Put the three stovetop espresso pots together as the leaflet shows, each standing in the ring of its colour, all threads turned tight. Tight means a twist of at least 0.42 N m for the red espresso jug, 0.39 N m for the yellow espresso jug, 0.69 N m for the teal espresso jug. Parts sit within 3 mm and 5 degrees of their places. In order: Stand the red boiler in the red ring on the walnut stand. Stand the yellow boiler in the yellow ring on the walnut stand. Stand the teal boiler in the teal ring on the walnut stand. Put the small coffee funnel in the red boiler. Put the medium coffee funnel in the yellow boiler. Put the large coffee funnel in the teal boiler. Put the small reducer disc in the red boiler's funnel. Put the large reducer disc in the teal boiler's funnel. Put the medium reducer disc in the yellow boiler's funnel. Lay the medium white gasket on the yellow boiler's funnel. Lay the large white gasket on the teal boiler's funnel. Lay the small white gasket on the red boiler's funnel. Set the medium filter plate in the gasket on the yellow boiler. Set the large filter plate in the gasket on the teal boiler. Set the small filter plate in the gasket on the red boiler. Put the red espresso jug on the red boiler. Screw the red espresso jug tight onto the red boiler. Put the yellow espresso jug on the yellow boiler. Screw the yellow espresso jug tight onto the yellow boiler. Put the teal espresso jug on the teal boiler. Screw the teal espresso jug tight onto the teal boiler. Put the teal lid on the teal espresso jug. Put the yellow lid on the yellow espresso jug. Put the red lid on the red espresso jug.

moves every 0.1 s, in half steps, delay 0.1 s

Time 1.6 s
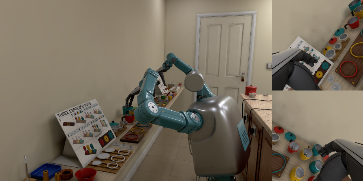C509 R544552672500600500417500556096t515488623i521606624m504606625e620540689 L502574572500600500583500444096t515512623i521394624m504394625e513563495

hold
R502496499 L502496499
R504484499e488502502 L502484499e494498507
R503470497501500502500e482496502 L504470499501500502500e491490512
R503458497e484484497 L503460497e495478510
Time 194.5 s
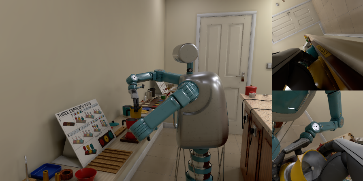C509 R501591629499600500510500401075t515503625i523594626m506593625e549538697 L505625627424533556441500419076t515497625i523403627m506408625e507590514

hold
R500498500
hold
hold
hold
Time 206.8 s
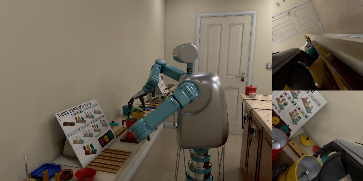C509 R504591628500600501401500510088t515497625i524599626m506600626e549519690 L505625627424534556441500419076t514497625i523403627m506408626e507590513

R501502502497402499500t500496499e551506552
R501500502498418501500t500497499i500502499
R498500501498428501500
R499500503499430498500
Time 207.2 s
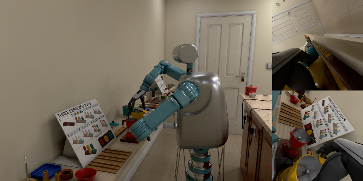C509 R504591628500600501417501444095t515492624i524601625m506603625e560521702 L505625627424534556441500419076t514497625i523403627m506408626e507590513

R496500501500430500500e495542515
R496500501498430501500e486576514
R498502501500424500500e477596506
R501502502500410500500e463592486
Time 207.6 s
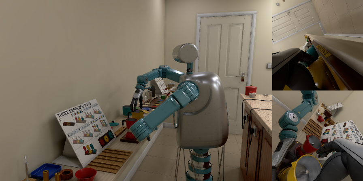C509 R504591629500600501456501410096t515491624i524602625m506603625e559531705 L505625627424534556441500419076t514497625i523403627m506408626e507590513

R501502502500400500500
R500502500500394500500
R497504499500400500500 Lt503458493m500523496
R499512498500420500500
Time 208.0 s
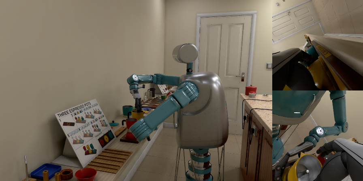C509 R504591629500600500528500404096t515491624i524602625m506603625e549546698 L505625627424534556441500419076t514497625i523403627m506408626e507590513

R500522500502448499500t500506501i500494501m501496500e470506460
R499530503503476501500t500512501i499488501m501490500
R499530503t500513500i500487500m500488500
R500520500t500509500i500494500m500489500
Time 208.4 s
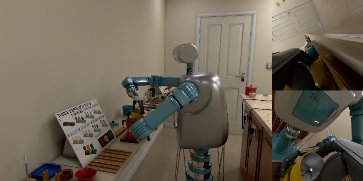C509 R504596629500600499557499418082t515499625i524595626m507596625e542549690 L505625627424534556441500419076t515497625i523403627m505408625e507590513

R498512501t500508501i499497501m500498500
Rt501524502i499490502m500491500
Rt501540498i498482501m500484499
Ri498481501
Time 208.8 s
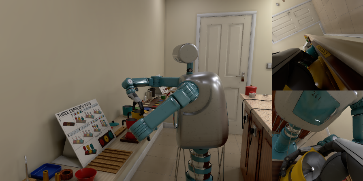C509 R504597628500600500557500418078t516502625i524594626m506594625e542550689 L505625627424534556441500419076t515497625i523403627m505408625e507590513

Rt501539495i498478500m500480498
R500506500502508499500
R500506500502526499500
R500506500500550500500
R499506503500580500500e547492557
